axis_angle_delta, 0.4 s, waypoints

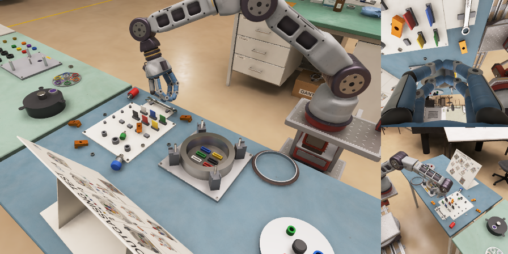R 675 -490 125, 6 47 -88, -99 13 0, 0, tips 18 -10 144, 18 4 143, -18 6 144, -18 -6 144. Base. Camera 1280 47 665, -62 -45 -64, -60 80 2

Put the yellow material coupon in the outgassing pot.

position: 6.1 -0.9 -4.1; rotation: 0.34 -0.07 0.94 8.1; gripper: 1.4; thumb: 0.0 -0.6 0.3; index: 0.0 1.0 0.4; middle: 0.0 0.8 0.3; ring: 0.0 -0.8 0.3
